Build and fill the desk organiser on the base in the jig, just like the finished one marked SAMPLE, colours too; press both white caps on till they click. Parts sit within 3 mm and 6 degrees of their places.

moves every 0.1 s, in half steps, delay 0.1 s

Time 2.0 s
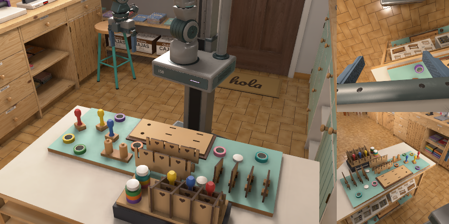C534 R447644582500600500584500446110e508545632

hold
B504500505
B513500516
B525501533
R500502496 B536502549
B546503561
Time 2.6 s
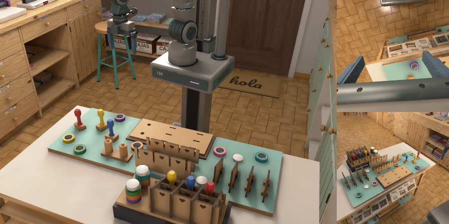C534 R449644568500600499589499454110e505545623

R502500496 B553503567
B556504571
B555504571
B551503567
B545503556
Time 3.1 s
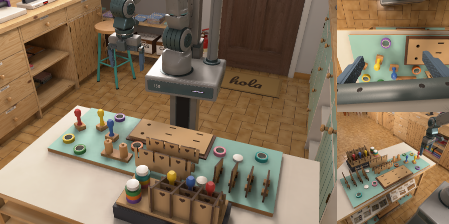C534 R461644526500600500597499478110e501545594

B535502545
B524501530
R498498504 B511501512
R496498504
hold
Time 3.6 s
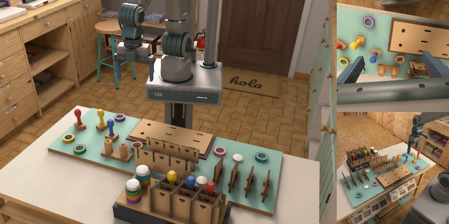C534 R467644511500600500599500487110e501545582

R500500502
hold
hold
hold
R509508485500486500460 B500500500
R518516467500470500460
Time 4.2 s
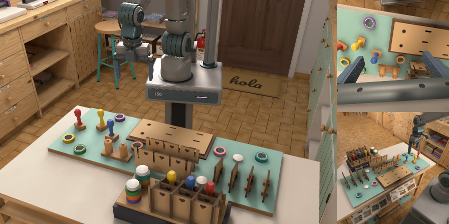C534 R467644511500600500599499488110e501545582

R525524450500462500460
R529528442500464500460
R532532440500464500460
R534534438500464500460
R532534440500464500460
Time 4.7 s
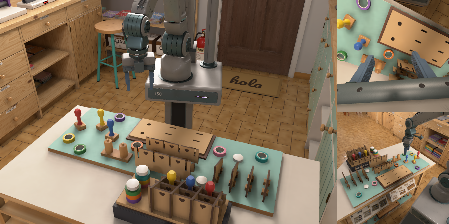C534 R475652498501600500598499521070e497548568

R532532440498464500500
R532532440498464500500
R532534440500464500480
R532536440500464500500
R530536440498464500500
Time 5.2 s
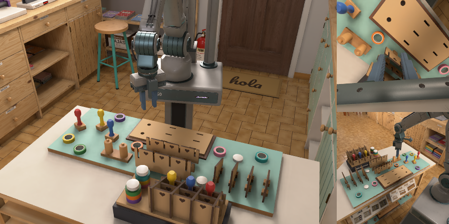C534 R483661482501600501586499552024e494554553

R530536440498464500500
R532536440500464500500
R533538442500464500500
R531540444498464500500
R529542444498464500500
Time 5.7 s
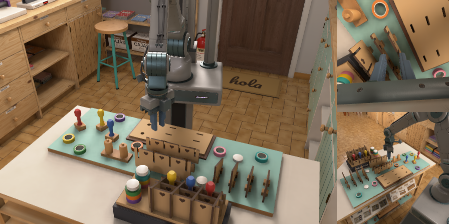C534 R492671466500600500564499577024e493562537

R529542446500464500500
R523536457500464500500
R518528469498466500500
R509514483498478500500
hold
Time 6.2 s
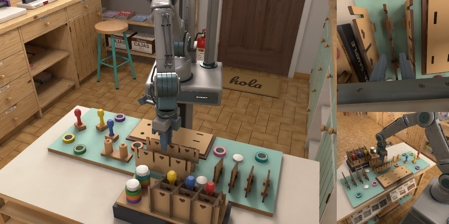C534 R498680455500600500537500593024e492571527

R500500500
hold
R500506500
R500532502
R500558504500502500500
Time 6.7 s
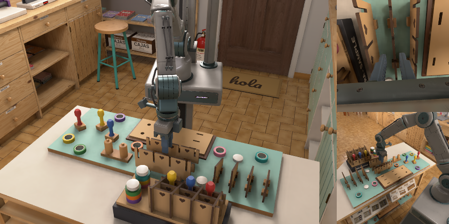C534 R498681455500600500535500594024e492572526

R500566504
R500554500
R500536500
R500520500
hold
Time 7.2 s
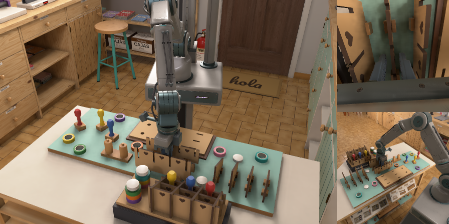C534 R498695455500600500536500593024e492577521

hold
R500500500500500498476
hold
R500502500500500500500
hold
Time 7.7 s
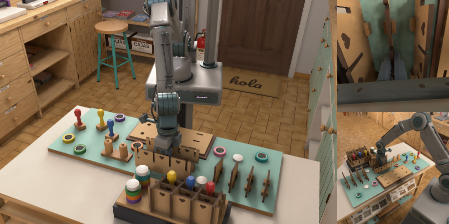C534 R498695455501600500536500593005e491577521

hold
hold
R500474500
R500442500
R500410502
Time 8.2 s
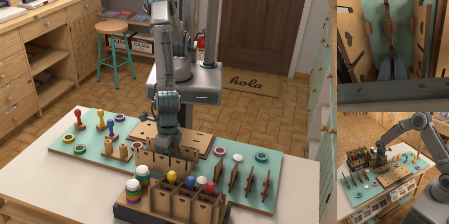C534 R498690455501600500536500593005e491575523

R502400508
R514420539
R529452576
R538482600
R540498604
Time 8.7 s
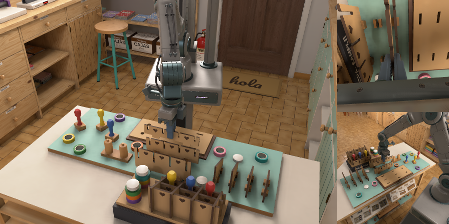C534 R503673469501600499536501593005e495561539

R540514604
R538522602
R538534598
R535544590
R526548571
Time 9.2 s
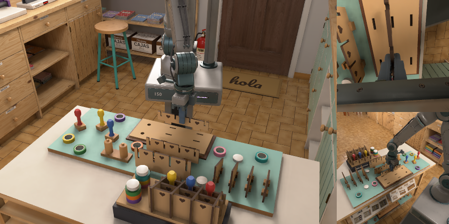C534 R513680495500600500536500593005e500554551

R519544549
R510526525
R502510508
hold
hold
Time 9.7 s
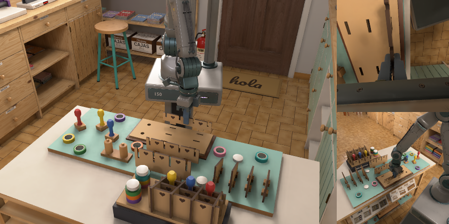C534 R516686502501600500536500593005e502554550

R500512500
R500524500
R500526500
R500518500500498500500
R500514500
